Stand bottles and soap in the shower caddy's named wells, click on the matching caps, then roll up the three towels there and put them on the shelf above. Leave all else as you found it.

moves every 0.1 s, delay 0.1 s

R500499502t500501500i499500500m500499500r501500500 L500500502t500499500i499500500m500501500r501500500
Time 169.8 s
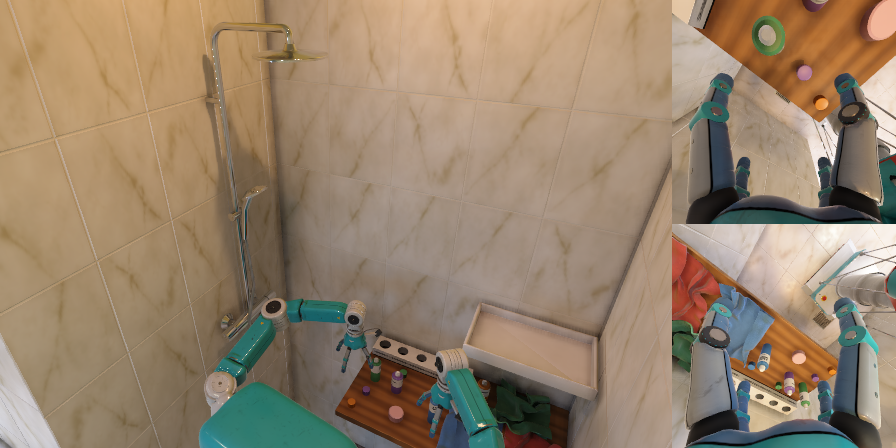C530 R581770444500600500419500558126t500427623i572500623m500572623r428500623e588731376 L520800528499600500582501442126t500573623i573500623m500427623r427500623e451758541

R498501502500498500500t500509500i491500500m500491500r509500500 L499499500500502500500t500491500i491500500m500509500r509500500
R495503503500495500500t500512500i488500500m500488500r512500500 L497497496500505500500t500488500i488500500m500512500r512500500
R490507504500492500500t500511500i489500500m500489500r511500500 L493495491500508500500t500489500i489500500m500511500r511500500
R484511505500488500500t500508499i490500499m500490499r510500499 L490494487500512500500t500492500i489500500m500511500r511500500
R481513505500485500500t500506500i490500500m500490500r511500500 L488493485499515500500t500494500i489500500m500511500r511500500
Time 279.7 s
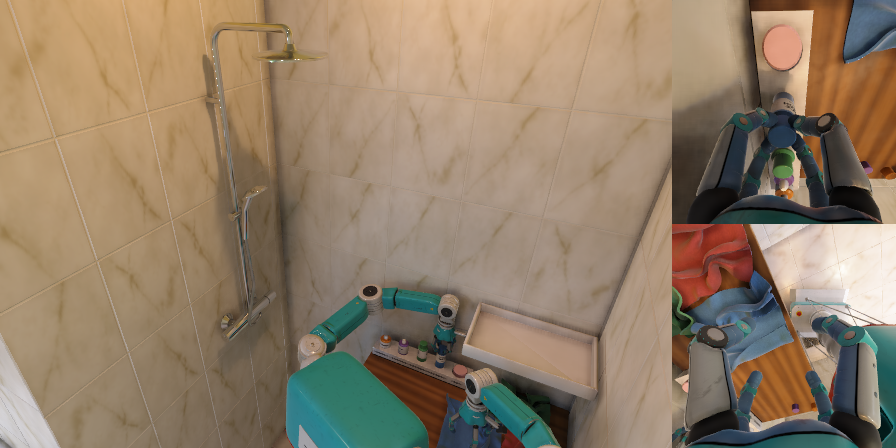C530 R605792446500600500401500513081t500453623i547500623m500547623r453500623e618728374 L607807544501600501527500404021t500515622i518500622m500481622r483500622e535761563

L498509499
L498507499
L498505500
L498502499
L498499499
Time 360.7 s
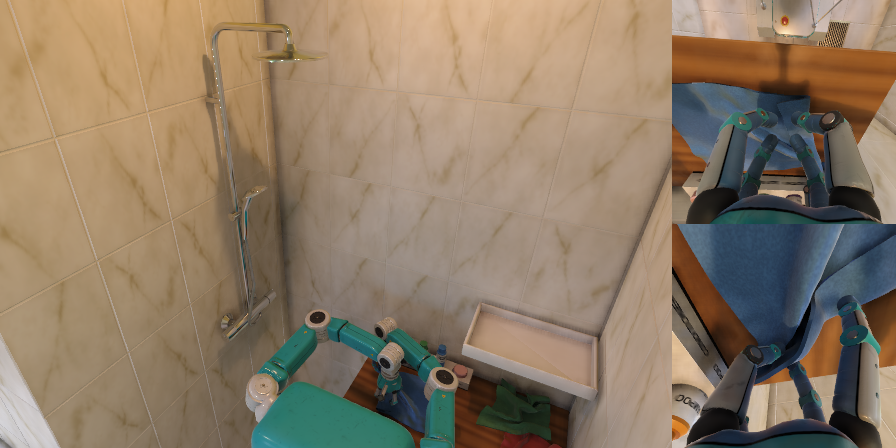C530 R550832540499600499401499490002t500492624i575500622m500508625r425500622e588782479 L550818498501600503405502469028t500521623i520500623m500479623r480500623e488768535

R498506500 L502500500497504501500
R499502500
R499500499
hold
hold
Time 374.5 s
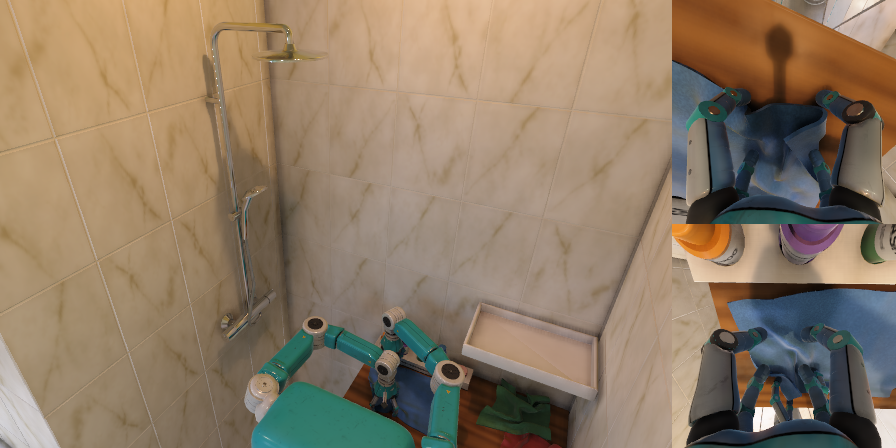C530 R559817541500600500528500404052t500467623i533500623m500533623r467500623e592772477 L547835504499600501419500442086t500549623i550500623m500449623r450500623e484778538

L500491499t500502500i499500500m500501500r502500500
L500490499t500494499i480500497m500519497r520500497
L500490499t500479496i462500489m500538489r538500489
L499490499t500468492i454500481m500546481r545500481
L498491500t500505501i515500503m500486503r485500503
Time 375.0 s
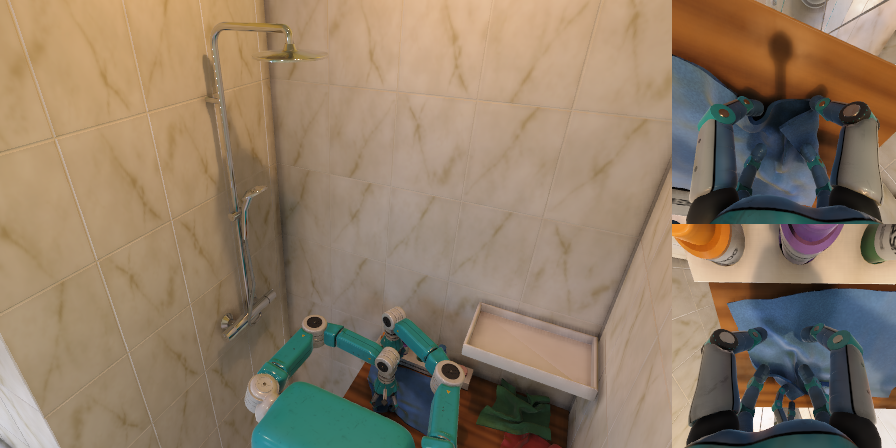C530 R559817541500600500528500404052t500467623i533500623m500533623r467500623e592772477 L547831504500600500419500442043t500534621i522500618m500477618r478500618e484776538

L497493500m500470508
Li538500508m500463508
Li517500501m500484501
Li505500500m500495500
hold
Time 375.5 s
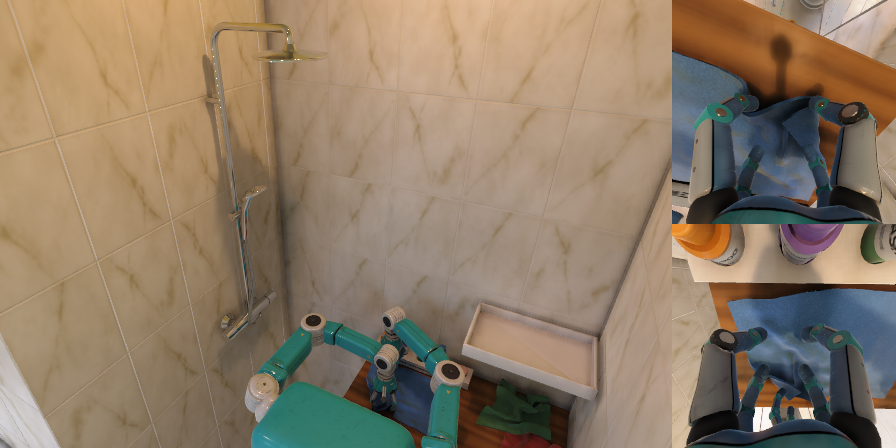C530 R559817541500600500528500404052t500467623i533500623m500533623r467500623e592772477 L546829504500600500419500442077t500544623i546500623m500454623r456500623e483775538

Li498500500m500502500r500500499
L498499499r501500500
L496499500m500501500r501500500
L494500501r500500501
L491500501r499500500
L492503501
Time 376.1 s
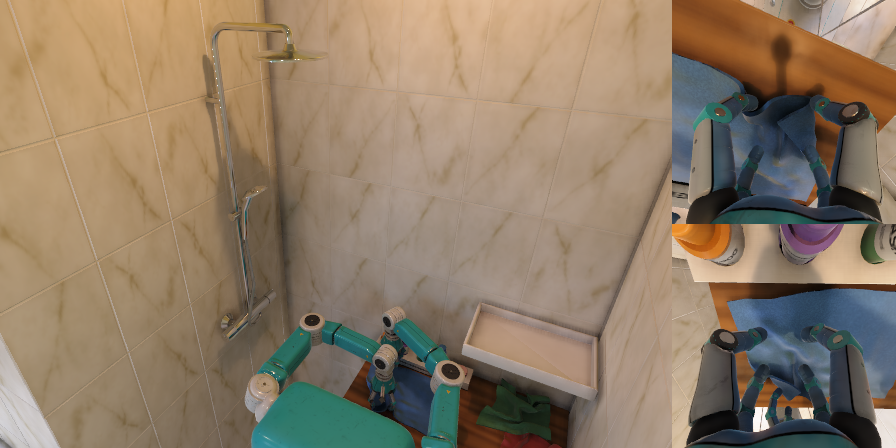C530 R559817541500600500528500404052t500467623i533500623m500533623r467500623e592772477 L544830505500600500419500442076t500545623i545500623m500455623r456500623e481775540

L495506501
L497508499
L499509499
L499508499
L500505500
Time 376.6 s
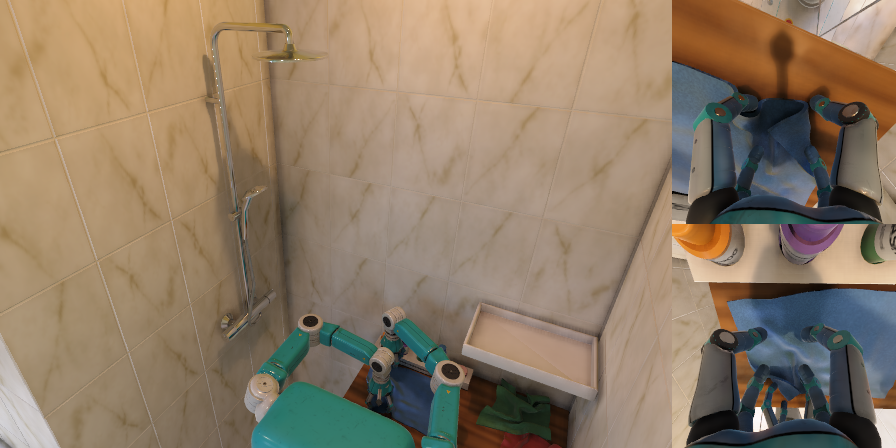C530 R559817541500600500528500404052t500467623i533500623m500533623r467500623e592772477 L542834505500600500419500442076t500545623i545500623m500455623r455500623e480778540

L500502499r501500500
hold
L499499499
hold
Lt500498500i498500500m500502500r502500500
Lt500495500i495500500m500505500r505500500
hold
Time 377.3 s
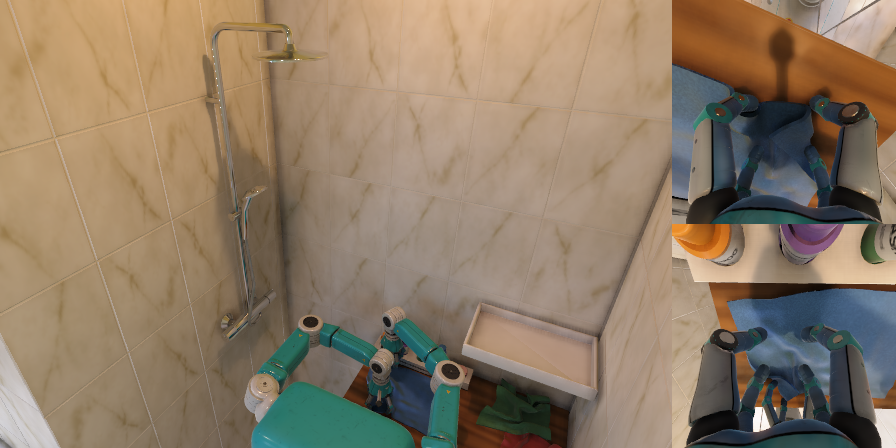C530 R559817541500600500528500404052t500467623i533500623m500533623r467500623e592772477 L542835505500600500419500442070t500542623i542500623m500458623r457500623e480778540

Lt500495500i495500500m500505500r505500500
Lt500495500i495500500m500505500r505500500
Lt500495500i495500500m500505500r505500500
Lt500495500i495500500m500505500r505500500
Lt500495500i495500500m500505500r505500500
